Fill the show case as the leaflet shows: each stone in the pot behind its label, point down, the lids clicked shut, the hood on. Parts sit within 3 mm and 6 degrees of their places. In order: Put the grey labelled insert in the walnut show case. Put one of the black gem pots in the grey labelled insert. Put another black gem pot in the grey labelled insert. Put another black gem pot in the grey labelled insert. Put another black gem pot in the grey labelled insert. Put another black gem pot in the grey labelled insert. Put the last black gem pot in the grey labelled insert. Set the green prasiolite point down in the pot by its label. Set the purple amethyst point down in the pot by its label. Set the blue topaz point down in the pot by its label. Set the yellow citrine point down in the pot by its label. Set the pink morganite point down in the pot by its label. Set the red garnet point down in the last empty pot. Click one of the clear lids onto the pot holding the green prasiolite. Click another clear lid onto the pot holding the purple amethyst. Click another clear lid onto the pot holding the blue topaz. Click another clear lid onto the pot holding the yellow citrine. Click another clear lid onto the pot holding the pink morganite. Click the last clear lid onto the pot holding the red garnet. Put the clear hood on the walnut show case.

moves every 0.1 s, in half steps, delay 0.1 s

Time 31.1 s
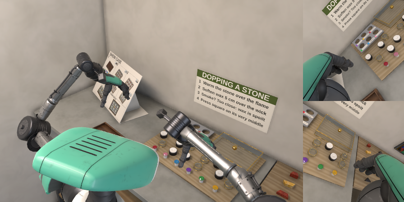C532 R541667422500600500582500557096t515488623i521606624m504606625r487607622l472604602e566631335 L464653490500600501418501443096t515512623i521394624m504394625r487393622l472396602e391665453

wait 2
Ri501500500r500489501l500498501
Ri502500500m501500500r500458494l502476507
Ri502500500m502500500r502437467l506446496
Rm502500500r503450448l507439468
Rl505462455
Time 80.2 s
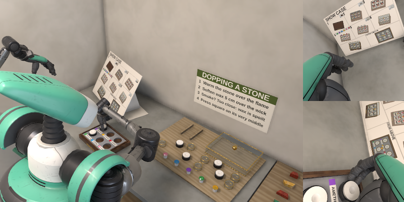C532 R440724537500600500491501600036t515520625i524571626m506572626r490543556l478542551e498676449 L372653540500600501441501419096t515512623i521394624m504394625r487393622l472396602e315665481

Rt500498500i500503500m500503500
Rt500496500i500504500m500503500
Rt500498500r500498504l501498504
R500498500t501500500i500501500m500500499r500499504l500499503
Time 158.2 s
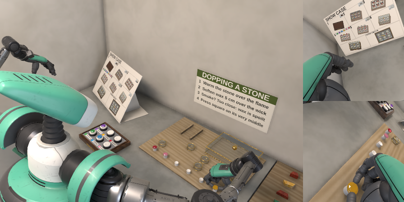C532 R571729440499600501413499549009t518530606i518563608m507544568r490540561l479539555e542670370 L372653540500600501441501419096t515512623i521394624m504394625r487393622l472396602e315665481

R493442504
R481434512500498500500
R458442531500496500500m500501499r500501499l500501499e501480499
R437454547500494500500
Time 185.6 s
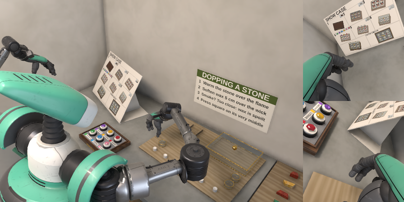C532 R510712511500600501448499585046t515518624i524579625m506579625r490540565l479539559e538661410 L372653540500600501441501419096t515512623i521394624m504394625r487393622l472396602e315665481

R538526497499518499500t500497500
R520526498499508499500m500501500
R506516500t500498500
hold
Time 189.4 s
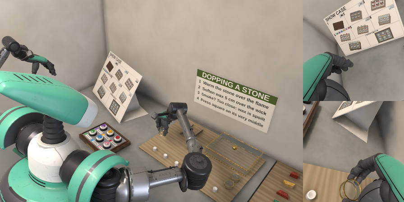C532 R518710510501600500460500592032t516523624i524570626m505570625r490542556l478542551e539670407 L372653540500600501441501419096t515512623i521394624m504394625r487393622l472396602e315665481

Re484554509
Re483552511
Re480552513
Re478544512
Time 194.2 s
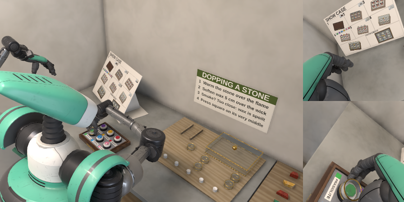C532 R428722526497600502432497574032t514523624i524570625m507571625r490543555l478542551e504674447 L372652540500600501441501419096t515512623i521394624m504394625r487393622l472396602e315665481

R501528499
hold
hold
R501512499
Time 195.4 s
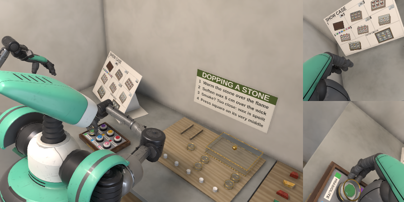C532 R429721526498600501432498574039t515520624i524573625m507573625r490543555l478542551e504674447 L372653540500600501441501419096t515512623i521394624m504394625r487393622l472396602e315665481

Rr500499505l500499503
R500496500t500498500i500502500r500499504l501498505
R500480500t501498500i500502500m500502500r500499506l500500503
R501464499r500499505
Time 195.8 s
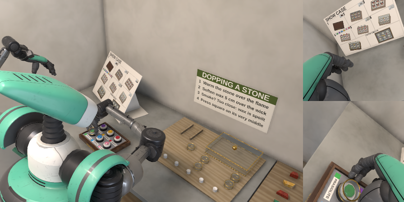C532 R429721526498600501432498574046t514516624i524577625m507577625r490541560l478540556e504674447 L372653540500600501441501419096t515512623i521394624m504394625r487393622l472396602e315665481

R509460498r500499505l500500502
R521464497t500499500r500500502
R550474492500502500500r500500501
R576482488500506500500l500499501e552486471
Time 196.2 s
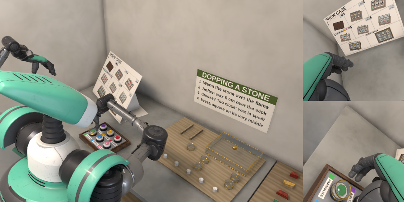C532 R432713525498600501433497574048t515515624i524578625m507579625r490540566l478540558e505671446 L372653540500600501441501419096t515512623i521394624m504394625r487393622l472396602e315665481

R594488484499510501500
R603492482497514500500
R606496482499516499500l501500501
R607500481499516499500
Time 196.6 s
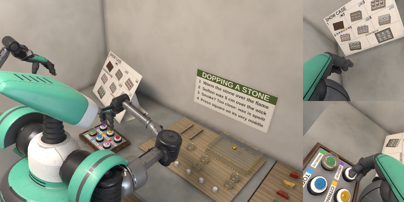C532 R452710522498600501439498579049t515515624i524578625m507579625r490540566l478539559e518669438 L373653540500600501441501419096t515512623i521394624m504394625r487393622l472396602e315665481

R608500482499516499500
R608500482499516499500e545494445
R607500484499516499500
R607500484499516499500
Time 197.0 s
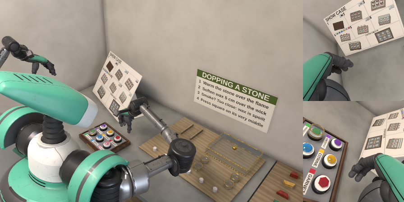C532 R475710518499600501449498586049t515515624i524578625m507579625r490540566l479539560e529669426 L372653540500600501441501419096t515512623i521394624m504394625r487393622l472396602e315665481

R608500482499516499500
R608500482499516499500
R607500484499516499500e522494453
R607500484499516499500e519492456
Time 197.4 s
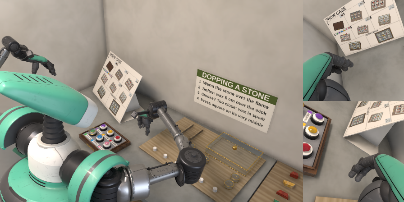C532 R499710514499600501460499592049t515515624i524578625m507579625r490540566l479539560e536670414 L372653540500600501441501419096t515512623i521394624m504394625r487393622l472396602e315665481

R607500481499516499500e516494458
R608500482499518499500
R607500484500516500500
R607502484500516500500
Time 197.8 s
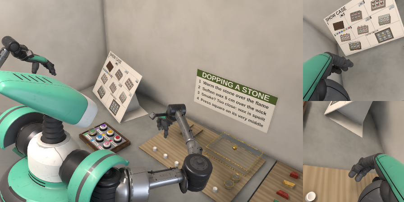C532 R522710510500600500472500596049t515515624i524578625m507579625r490540566l479539560e539668405 L372653540500600501441501419096t515512623i521394624m504394625r487393622l472396602e315665481

R607506481499516499500
R606508482499516499500
R594514484499512499500e503496492
R578522488499508499500
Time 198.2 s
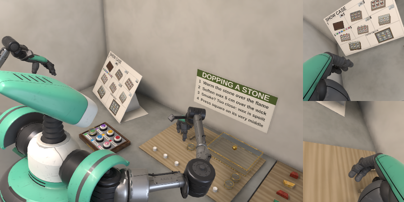C532 R545712506500600500483500599049t515515624i524578625m507579625r490540566l479539560e541669401 L372653540500600501441501419096t515512623i521394624m504394625r487393622l472396602e315665481

R551526491
R526528495
R507516499501500499500
R500506500
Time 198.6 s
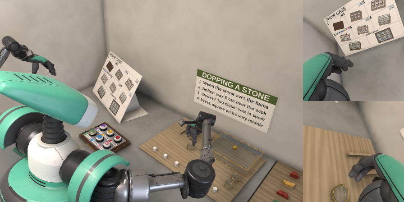C532 R554718504500600499485501599049t515515624i524578625m507579625r490540566l479539560e540670400 L373653540500600501441501419096t515512623i521394624m504394625r487393622l472396602e315665481

hold
hold
R501510499
R500522497
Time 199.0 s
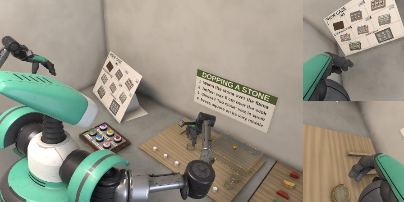C532 R554718505501600500485500599049t515515624i524578625m507579625r490540566l479539560e540671400 L372653540500600501441501419096t515512623i521394624m504394625r487393622l472396602e315665481

R500534497
R500538500t500503500i499497500m500498500
R500534500t500505500i500495500m500496500
R500524500t500505500i500495500m500496500
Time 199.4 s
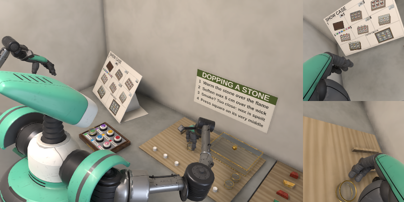C532 R554725504501600499485501599046t515516624i524577625m507578625r490540566l479539560e540673400 L372653540500600501441501419096t515512623i521394624m504394625r487393622l472396602e315665481

R499514499t500505500i500495500m500496500
Rt500504500i500495500m500496500
Rt500504500i500495500m500496500
Rt500499500i499500500m500496501
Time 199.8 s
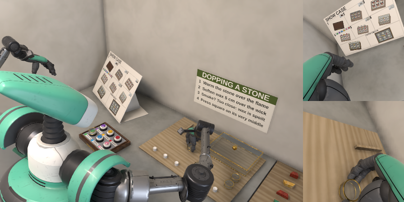C532 R554728504501600500485501599036t515521625i524571625m507573625r490540566l479539560e540675400 L372653540500600501441501419096t515512623i521394624m504394625r487393622l472396602e315665481

Rt500501500i500499500m500500501
Rt501511498i499495499m500497499r500500499l500500499
Rt501521495i499490498m499493497r500500497l500500497
Rt501519496i499491498
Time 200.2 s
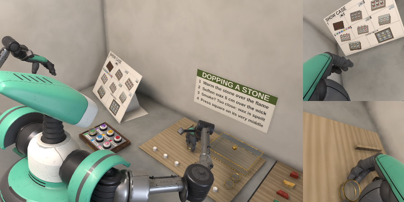C532 R554728504501600500485501599034t515522625i524570625m507571625r490540565l479539559e540675400 L372653540500600501441501419096t515512623i521394624m504394625r487393622l472396602e315665481

R500496500i499489497m500491497r500500497l501500497
R500478500t502518495m500491497r500500497l501501497
R499458501t502519495
R490442504r500500497l500500498
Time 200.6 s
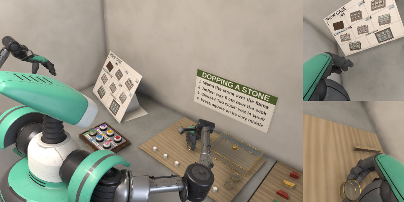C532 R554725504501600500485501599033t515523624i524569625m506571625r491540561l479540555e540674400 L373653540500600501441501419096t515512623i521394624m504394625r487393622l472396602e315665481

R476438506500498500500t502520495l500500498
R450442513500490500500i498489498m500491497r499501497l500500498e501476507
R423456522500484500500t502521495l500501498e498478518
R404470528500480500500i498488497m500490497
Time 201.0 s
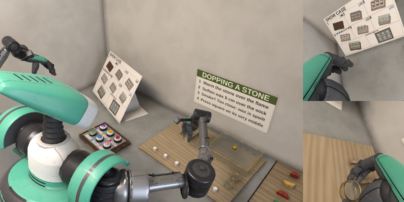C532 R546713506501600500481500598033t515523624i524569625m506571625r490541558l479540553e541670401 L373653540500600501441501419096t515512623i521394624m504394625r487393622l472396602e315665481

R397482529500476500500t502522494r500501499l500501499
R395492531500474500500r500501499l500501499
R395498531500474500500t503523494
R394500529499476501500i499488497r500501499e482498546
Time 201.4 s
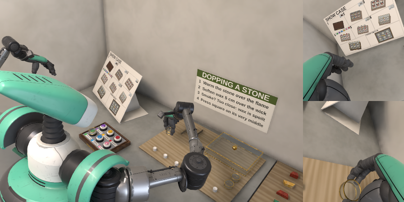C532 R524709513501600500464500593032t515523624i524569625m506571625r490542557l478541551e539669407 L372653540500600501441501419096t515512623i521394624m504394625r487393622l472396602e315665481

R394500529499476501500t503524493m500489496e479496549
R394498532501476501500i498487496r500501499e474500551
R394498532501474501500t503525493
R394500529500474500500
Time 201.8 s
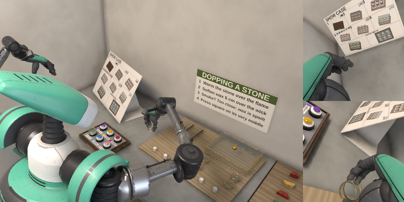C532 R502710520501600500447500585032t515523624i524569625m507570625r490542556l478542551e534669418 L373653540500600501441501419096t515512623i521394624m504394625r487393622l472396602e315665481

R394502529500476500500
R395500531501476499500
R395498531500476500500e449498557
R394498529501476501500e445492558
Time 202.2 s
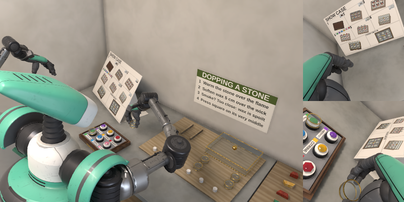C532 R479710527501600500432501574032t515523624i524569625m507570625r490543556l478542551e525670431 L372653540500600501441501419096t515512623i521394624m504394625r487393622l472396602e315665481

R394500529501476501500
R394502529501476499500
R397506529500476500500
R405510527501482501500e427488542
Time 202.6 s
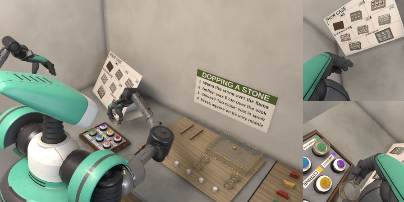C532 R456710533501600500420501560032t515523624i524569625m507570625r490543556l478542551e511669443 L373653540500600501441501419096t515512623i521394624m504394625r487393622l472396602e315665481

R420516522501488501500e441478530
R448520515e459482521
R473524509e478498509
R491514505
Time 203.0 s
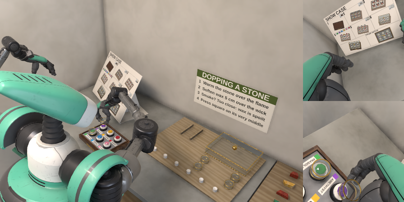C532 R441714537501600500416501553032t515523624i524569625m507570625r490543556l478542551e497666451 L372653540500600501441501419096t515512623i521394624m504394625r487393622l472396602e315665481

hold
R501500499
hold
hold
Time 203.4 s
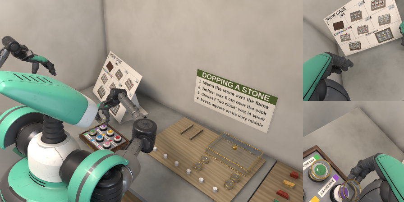C532 R440716538500600500416500554032t515523624i524569625m507570625r490543556l478542551e496666451 L372653540500600501441501419096t515512623i521394624m504394625r487393622l472396602e315665481

R500506497499500501500
R500512494498500504500
R500516494
R500516497
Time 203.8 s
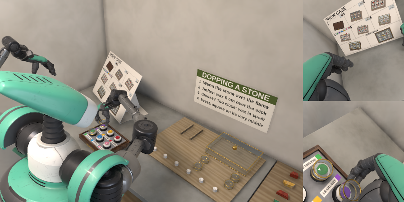C532 R440717537499600499416499554032t515523624i524569625m507570625r490543556l478542551e497667451 L372653540500600501441501419096t515512623i521394624m504394625r487393622l472396602e315665481

R500512500
R500508500
R500508500
R500508500
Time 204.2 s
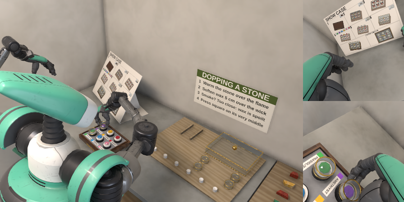C532 R440720537499600499416499554032t515523624i524569625m507570625r490543556l478542551e497669451 L372653540500600501441501419096t515512623i521394624m504394625r487393622l472396602e315665481

R500506500
R500506500
R500508500
R499512499
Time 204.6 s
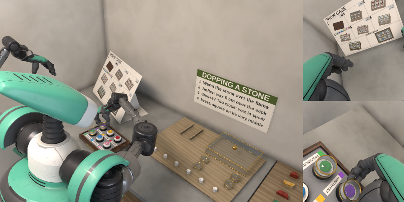C532 R440721537499600500416499554032t515523624i524569625m507570625r490543556l478542551e496670451 L372653540500600501441501419096t515512623i521394624m504394625r487393622l472396602e315665481

R500516500
R500522500
R500526500
R500528500
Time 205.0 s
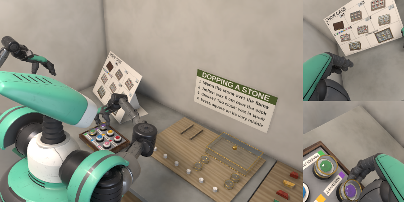C532 R440722537498600500416498554032t515522624i524569625m507570624r490543556l478542551e496671451 L372652539500600501441501419096t515512623i521394624m504394625r487393622l472396602e315665481

R501526499
R501526499
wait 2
R501510499
R501498499t502520495i499491498m499493498
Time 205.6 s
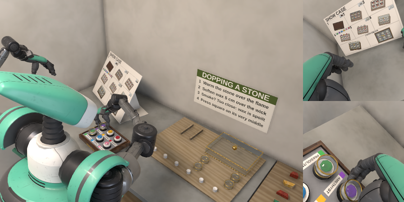C532 R440722537498600500416498554032t515522624i523568624m507569624r490543556l478542551e496671451 L372652539500600501441501419096t515512623i521394624m504394625r487393622l472396602e315665481

R501496499t500507499i500497500m500497500
R501494499t500499500i500500499m500500499
Rt500498500i500501500m501501500
Ri500501500m500501500
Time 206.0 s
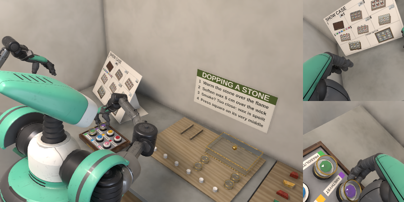C532 R440722537499600499416499554034t515520625i524569625m506570624r490543556l478542551e496671451 L372653540500600501441501419096t515512623i521394624m504394625r487393622l472396602e315665481

Rt500498500i500502500m500502500
Rt500496500i499504500m500504500
hold
Ri500503500r500500503l500498502
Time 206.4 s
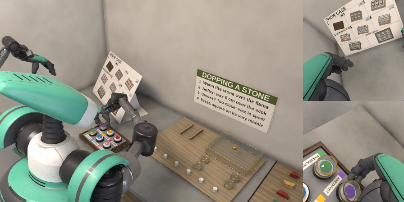C532 R440721537499600499416499554040t515518625i524572625m506573624r490543556l478542551e496670451 L372653540500600501441501419096t515512623i521394624m504394625r487393622l472396602e315665481

R500496500i500504501m500502501r500499504l501497503
R500480500t500499500i500504501m500503501r500498507l501498505
R501464499m500503501
R507460496i500502500r500500504l500500502e508474503
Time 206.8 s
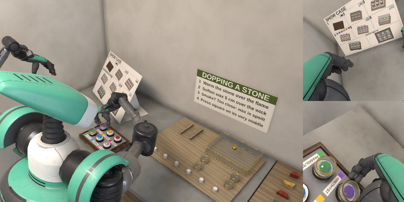C532 R440720537499600500416499554046t514515624i523577626m507577625r490541560l479539554e496670451 L372653540500600501441501419096t515512623i521394624m504394625r487393622l472396602e315665481

R517464489r500500502l500500502
R539474478500498500500r500500502
R560482467l500500502
R578488458499496501500r500500502l500500502
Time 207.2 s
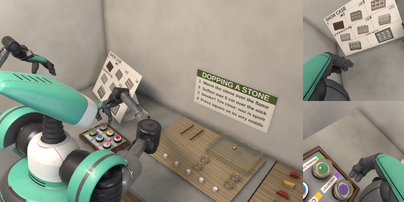C532 R444712535499600500415499553049t514515625i523579626m507578625r490541564l479539557e502666449 L372653540500600501441501419096t515512623i521394624m504394625r487393622l472396602e315665481

R590494450497496500500e573500452
R596496448499496499500e572500445
R594498449500494500500e565502443
R593500448
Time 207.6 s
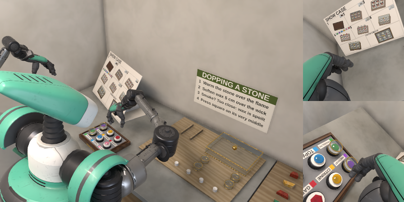C532 R463710525499600500414499551049t514515625i523579626m507578625r490541566l478539559e517666439 L373653540500600501441501419096t515512623i521394624m504394625r487393622l472396602e315665481

R594500449497494500500
R594500449499494499500
R594500449499494499500
R596500448e538500441
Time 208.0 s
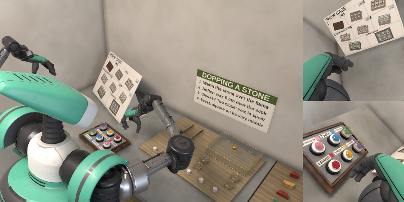C532 R483710514499600500412499548049t514515625i523579626m507578625r490541566l478539559e529668426 L372653540500600501441501419096t515512623i521394624m504394625r487393622l472396602e315665481

R594500449499496499500e534494442
R594500449500494500500
R594500449499494501500
R594500449497494500500
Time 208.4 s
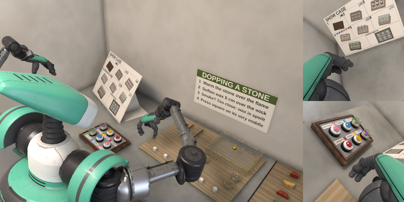C532 R503710503500600500410500545049t514515625i523579626m507578625r490541566l478539559e536668413 L372653540500600501441501419096t515512623i521394624m504394625r487393622l472396602e315665481

R594500449499494499500e516496455
R594500449e515492457
R593500450500496500500e511494465
R593500450500494500500
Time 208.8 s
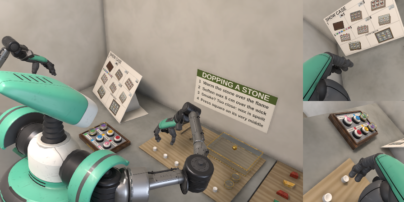C532 R523710491500600500409500541049t514515625i523579626m507578625r490541566l478539559e540668403 L372653540500600501441501419096t515512623i521394624m504394625r487393622l472396602e315665481

R593500450499494499500
R593504450499496499500
R590508450499496499500
R583516454
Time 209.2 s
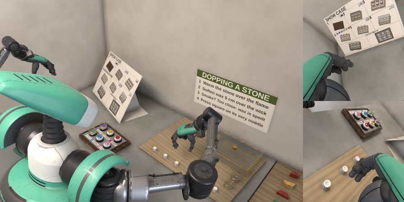C532 R543710481500600500407500538049t514515625i523579626m507578625r490541566l478539559e542668397 L372653540500600501441501419096t515512623i521394624m504394625r487393622l472396602e315665481

R568522462499498499500e500498497
R544526476
R522526488
R507520496
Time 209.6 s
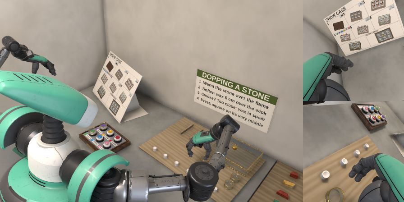C532 R558715472500600500407500536049t514515625i523579626m507578625r490541566l478539559e542668396 L373652540500600501441501419096t515512623i521394624m504394625r487393622l472396602e315665481

hold
hold
hold
R499510499
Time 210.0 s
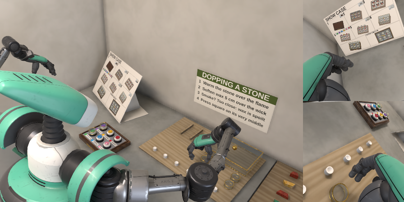C532 R558717472501600500407501536049t514515625i523579626m507578625r490541566l478539559e542669396 L372653540500600501441501419096t515512623i521394624m504394625r487393622l472396602e315665481

R497524497
R497536497501500501500
R499538499t501503500i500497500m500497500
R499534499t501505500i500495500m500495500
